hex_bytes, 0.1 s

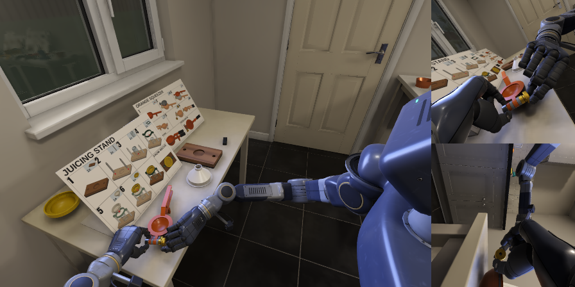R -169 629 372, -87 48 -8, -9 -33 -94, 18, tips 16 24 124, 15 70 126, 7 44 74, -10 40 66, -21 39 59. L -235 625 376, 19 86 48, -8 50 -86, 5, tips 16 -32 124, 16 -58 125, 7 -45 63, -10 -43 56, -22 -42 51. Base. Camera 671, -2 57 82, 100 3 0

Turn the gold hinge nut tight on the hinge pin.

80D8057FF90D80C630D10800800800800800800800800800800800800800800800800800800800800800FFF800800800800800800800800800800800800800800800800800800
